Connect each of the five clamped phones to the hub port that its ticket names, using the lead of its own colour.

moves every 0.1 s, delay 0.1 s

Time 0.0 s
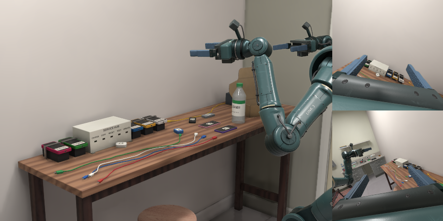C514 R621555729408507461461505592110e708617750 L525544640414506550550490586110e584605575

hold
B501501500
B503505500
B506510501
B509515501
B512519501
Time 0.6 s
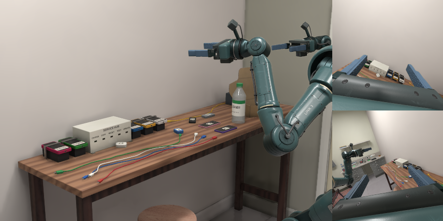C514 R619555729408507461461505592110e705617749 L523544639414506550550490586110e582605575

B515523501
B517527501
B518530501
B520532502
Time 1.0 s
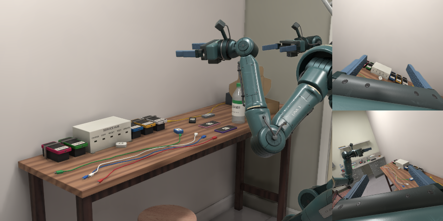C514 R607555726408507460461505592110e694617747 L511544636414506550549490586110e571605572

B521534502
B522536502
B522536501
B523536501
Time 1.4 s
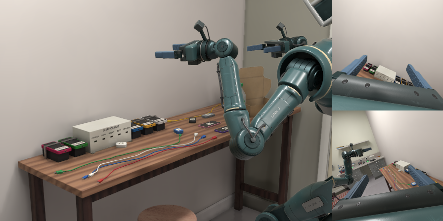C514 R589555721409507460460505592110e676617742 L494544631413506550549490587110e554605567

B522535502
B521534502
B520532502
B519530501
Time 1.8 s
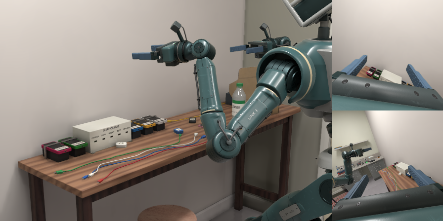C514 R571555716409507459460505591110e657617738 L476544625413506549549490587110e536605562

B517527501
B514523501
B512519501
B509515501
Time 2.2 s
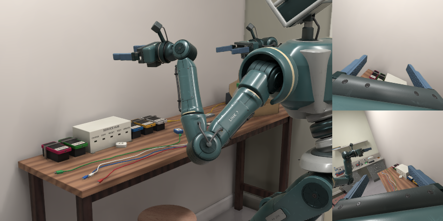C514 R557555712409507459459505591110e643617734 L462544621413506549548490587110e523605558

B506510501
B503505500
hold
hold
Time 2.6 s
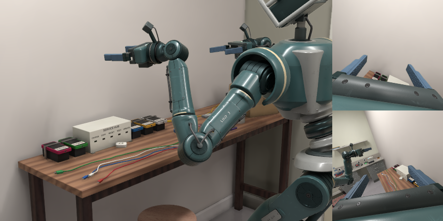C514 R551555711409507459459505591110e637617733 L456544619413506549548490587110e517605556

hold
hold
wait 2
L500501502500500499500
L499503505501501498500
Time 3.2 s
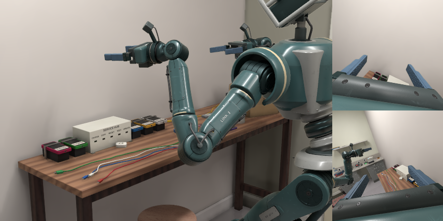C514 R551555711409507459459505591110e638617733 L457544620413507549548490587110e517605556

L498505508501502496500
L497508511502502495500
L497510515502502493500e494499506
L497512517502503492500e492498508
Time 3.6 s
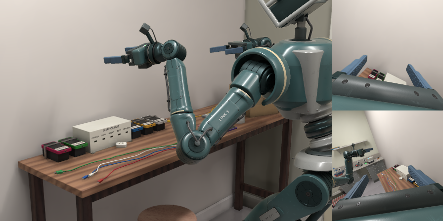C514 R551555711409507459459505591110e637617733 L456547624415511551549485586110e516604557

L497514520502503490500e491497507
L497517523502503489500e491494506
L498519524502503488500e491493506
L499522525502502486500
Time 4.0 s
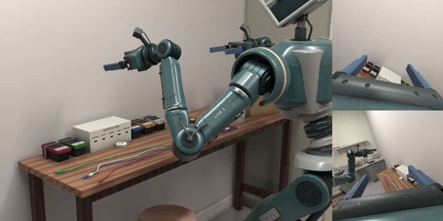C514 R551555711409507459459505591110e637617733 L454554633420522555550475583110e512603560

L500524527501502485500
L500525526500501485500e489491509
L501528525499500484500e489489508
L501530523498498484500e489488507
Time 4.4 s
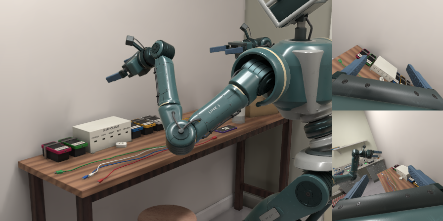C514 R551555711409507459459505591110e637617733 L454565645428540557544463582110e508599564

L501531520497497484500e489487508
L502533517496495484500e489487508
L502533513495493484500e489486507
L501534509494491485500e490485506
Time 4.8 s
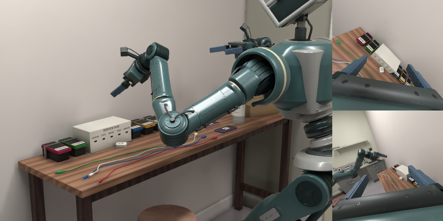C514 R551555711409507459459505591110e638617733 L455579654437559550529458586110e503594568

L500534504494489486500e491484505
L498535498493488487500e492484504
L497534492492486488500e493485504
L497532487491484489500e493483504
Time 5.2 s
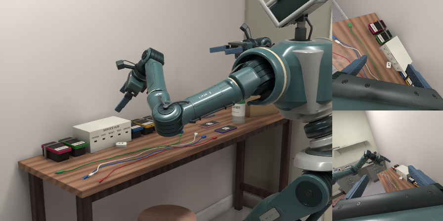C514 R551555711409507459459505591110e637617733 L454594654444576532505464593110e499587570

L495529483490483492500e493482503
L494528478490482493500e494483503
L493525473490480494500e496485500
L493522469491480496500e497485499
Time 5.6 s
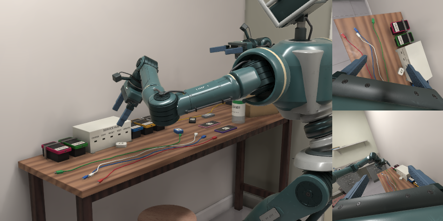C514 R551555711409507459459505591110e637617733 L452607646449586505475479594110e496579572

L493519467491480498500e498486497
L493516465490480499500e498487499
L492513464491480500500e498487500
L493510464492481501500e499488498
